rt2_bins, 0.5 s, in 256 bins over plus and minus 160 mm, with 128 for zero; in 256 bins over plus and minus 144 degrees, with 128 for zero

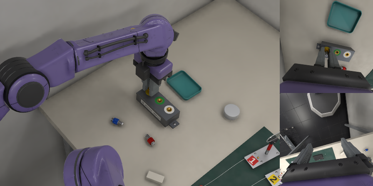R 357 -34 198, 0 0 -100, 0 100 0, 94. L 692 278 50, 0 0 -100, 18 -98 0, 15. Camera 220 -324 1021, 36 49 -79, 84 -55 4

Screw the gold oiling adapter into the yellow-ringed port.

0 128 128 128 128 128 128 0 128 128 128 128 128 121 228
